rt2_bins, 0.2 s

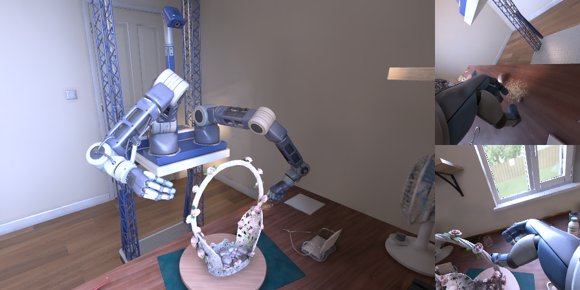R 721 -388 363, 38 82 -42, 91 -42 0, 36, tips 13 15 105, 20 63 105, 5 64 105, -9 34 56. L 602 258 30, -3 -6 -100, 44 89 -6, 15, tips 14 -20 90, 14 -59 92, 5 -37 62, -8 -34 56. Camera 1270 -669 678, -74 61 -30, 64 77 0

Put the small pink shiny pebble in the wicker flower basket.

0 128 128 128 128 128 128 141 128 128 128 128 128 128 128 128 128 128 128 128 125 127 117 128 128 137 208 128 128 128 128 128 128 128 128 128 128 128 128
